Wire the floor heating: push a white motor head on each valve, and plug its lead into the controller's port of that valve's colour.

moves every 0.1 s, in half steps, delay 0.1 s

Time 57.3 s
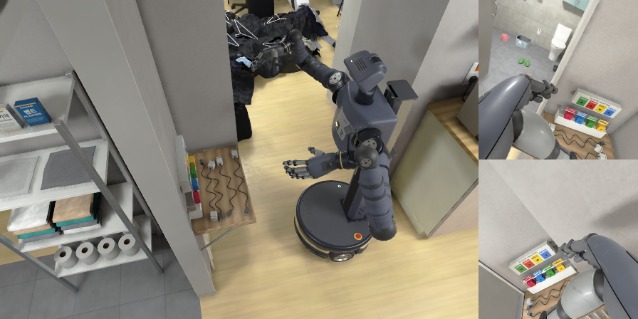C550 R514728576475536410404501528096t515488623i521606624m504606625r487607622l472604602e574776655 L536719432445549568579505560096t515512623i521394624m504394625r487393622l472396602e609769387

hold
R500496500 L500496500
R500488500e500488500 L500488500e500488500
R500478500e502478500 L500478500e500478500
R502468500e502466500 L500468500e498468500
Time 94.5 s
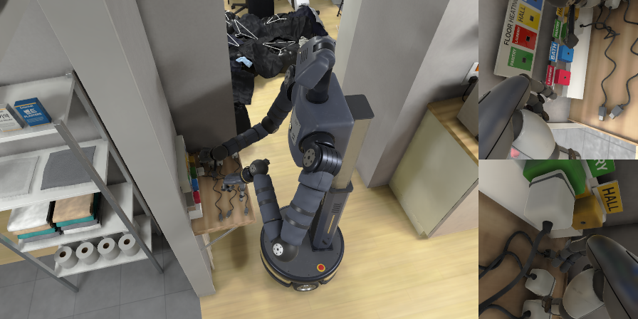C550 R438835524514587546403503523042t515519625i523576625m506576625r490540566l479539560e520792545 L472795446479593469582500443051t515497625i515407625m506456574r490460566l478461560e521771371

R502526500498498502500 Lt500489500i500512500
R500518500 Lt500488500i500513500
R500510500 Lt500490500i500512500
R500504500 Lt500492500i500512500
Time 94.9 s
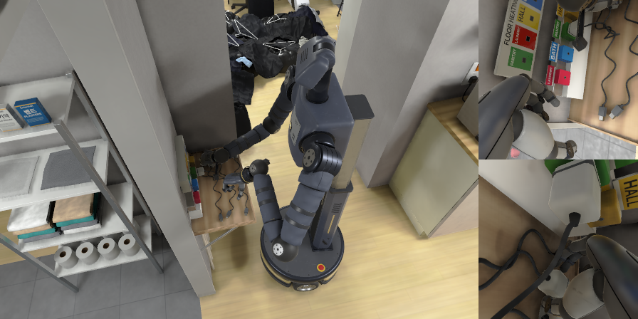C550 R438840524512588546402502521042t515518625i523576625m506576625r490540566l479539560e521792545 L472795446479593469582500443030t515484625i515422625m506456574r490460566l478461560e521771371

Lt500492500i500505500
Lt500497500i500505500
Lt500496500
Lt501494498i501508498r500500499l500499499
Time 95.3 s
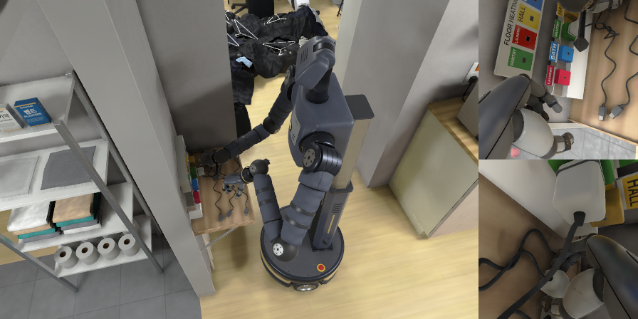C550 R438840524512588546402502521042t515518625i523576625m506576625r490540566l479539560e521792545 L472795446479593469582500443018t515476625i515430626m506456574r490460566l478461560e521771371

Lt500499500i500501500r500499500
Lt500500499i499500500l501500500
R502498500 Lt500502501
hold
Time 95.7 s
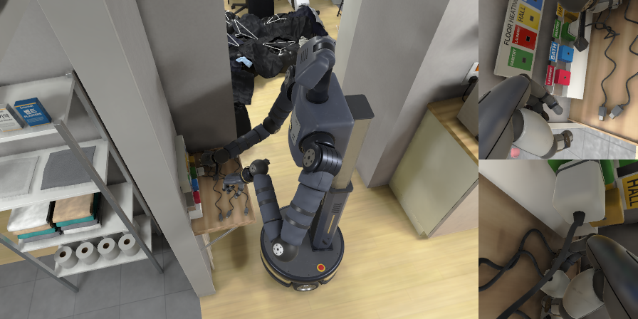C550 R438840524512588546402502521042t515518625i523576625m506576625r490540566l479539560e521792545 L472795446479593469582500443015t515474624i515432625m506456574r490459566l479461560e521771371

hold
Lr500501500
hold
Rt500506500i500496500m500495500
hold
Rt500506500i500496500m500495500
Rt500505500i500496500m500495500
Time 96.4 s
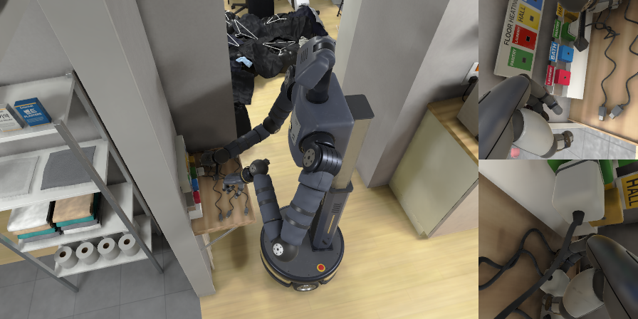C550 R438840524512588546402502521033t515523625i523572625m506572625r490540566l479539560e521792545 L472795446479593469582500443015t515474625i515432625m506456574r490460566l479461560e521771371

Rt500505500i500496500m500495500
Rt500500499m500499500
Rt500500499i500496500
Rt501512497i500497499m500494498r500500499l500500499
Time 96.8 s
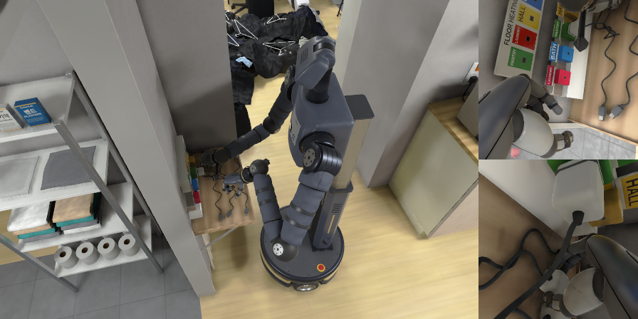C550 R438840524512588546402502521030t515524624i524569625m506570626r490540566l479539560e521792545 L472795446479593469582500443015t515474625i515432625m506456574r490460566l479461560e521771371

Rt502523494i499493498m500489496r500500497l500500498
Rt503531490i498488497m500485495l500500497
R502492498500498500500i498487496m499485494r500500497
R504480497500496500500r500500497l501501497
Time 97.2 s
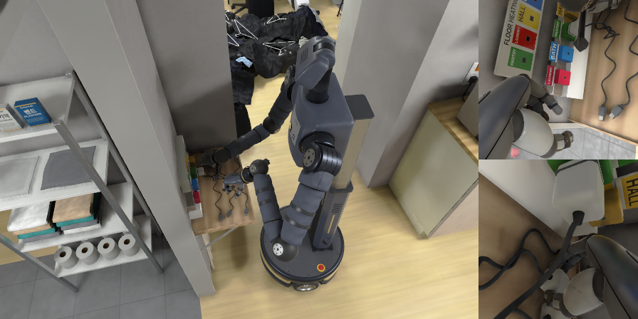C550 R438839524512588546402502521026t515528624i523569625m506569626r490540563l479539557e521792546 L472795446479593469582500443015t515474625i515432625m506456574r490460566l479461560e521771371

R513466496500488500500t502527490r500500497
R527452491500476500500r500500497l501501498
R544452484500468498500r500500497l500500498
R555458478500464498500e533498549
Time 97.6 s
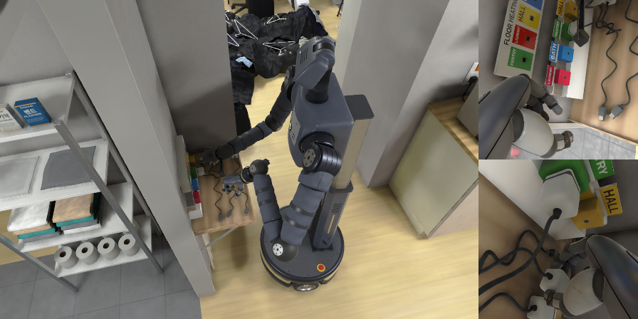C550 R444830522504588547400502505026t515528624i523569625m505569625r490540559l479540554e526792552 L472795446479593469582500443015t515474625i515432625m506456574r490460566l479461560e521771371

R562470471500462500500r500501498l500500498e535496547
R563480467500464500500
R562486461500464498500
R559490457500462498500r499501499l500501499
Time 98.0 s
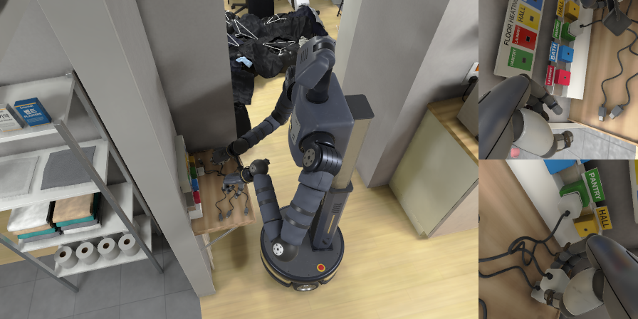C550 R457825514491588546403503476026t515528624i523569625m505569625r491541558l479540552e534792561 L472795446479593469582500443015t515474625i515432625m506456574r490460566l479461560e521771371

R554492452500462498500
R547494445500464498500
R536492437500464500500r500501499l500501499
R523490433500464500500
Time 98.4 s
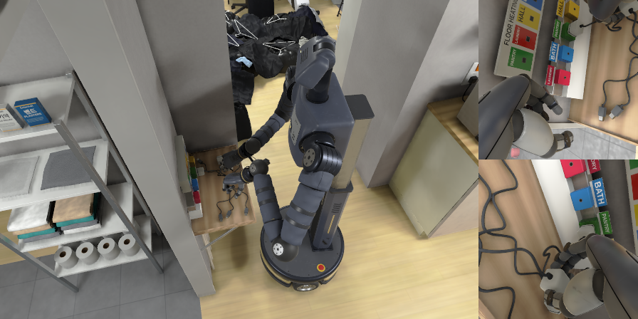C550 R467823502479588542414503449026t515528624i523569625m505569625r490542557l478541551e537791563 L472795446479593469582500443015t515474625i515432625m506456574r490460566l479461560e521771371

R510490439500468498500
R500490453500474498500e472498493
R497494472500484500500e477496498
R498498490500494500500
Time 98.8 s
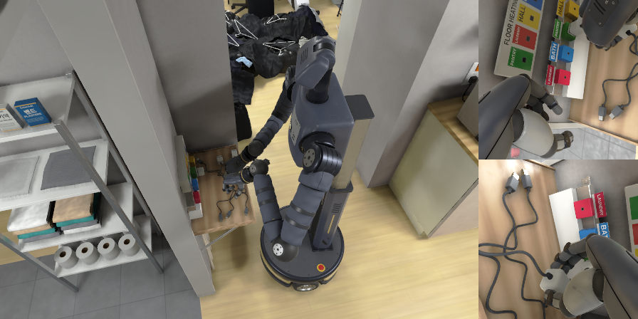C550 R468821491471588538425504434026t515528624i523569625m505569625r490542556l478542551e532791561 L472795445479593469582500443015t515474625i515432625m506456574r490460566l479461560e521771371

hold
Rt501527490r500501499
hold
R498500500
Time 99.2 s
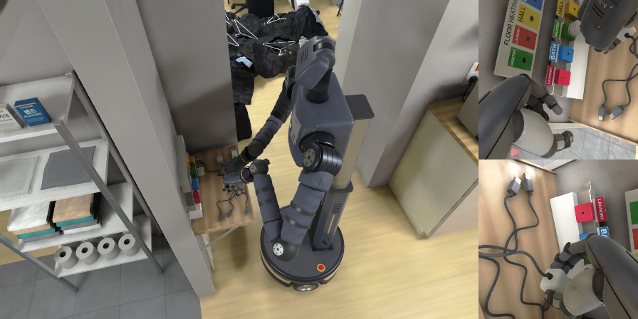C550 R468822491471588537426504433026t515528624i523569625m505569625r490543556l478542551e532791561 L472795446479593469582500443015t515474625i515432625m506456574r490460566l479461560e521771371

R496504499500494500500
R491510497500486500500e500496510
R485516497500476500500e502496514
R477522494498466498500e501494518
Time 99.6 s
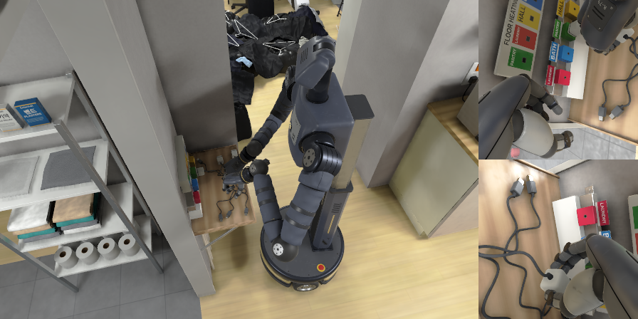C550 R466824490468588534433504426026t515528624i523569625m505569625r490543555l478542551e532790563 L472795446479593469582500443015t515474625i515432625m506456574r490460566l479461560e521771371

R470522493498460498500e495492517
R468518491500456500500e488492514
R466512492500456500500e483492509
R462506490498458500500e476492504
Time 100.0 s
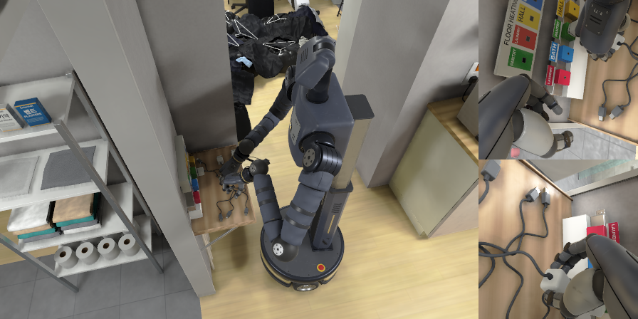C550 R458828488459589522460505408026t515528624i523569625m505569625r490543555l478542551e530789566 L472795446479593469582500443015t515474625i515432625m506456574r490460566l479461560e521771371

R459500489498458500500e469492499
R459494487500460498500e464492492
R457488485500464498500e457490487
R455482488500466500500e455490486
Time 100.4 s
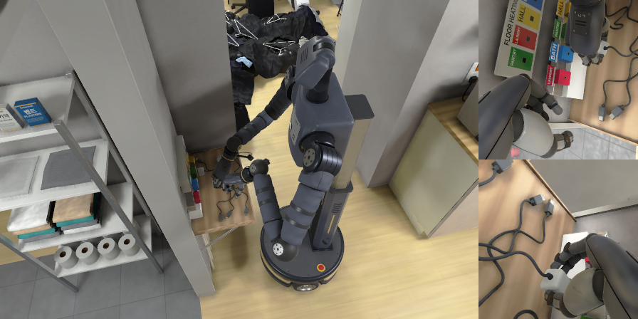C550 R449827485455589509489504401026t515528624i523569625m505569625r490543555l478542551e522787564 L472795446479593469582500443015t515474625i515432625m506456574r490460566l479461560e521770371

R457478487500468500500e455488486
R461476489500474500500e455486486
R468478491500482500500e463488486
R477484494500488500500t501527490m500485494
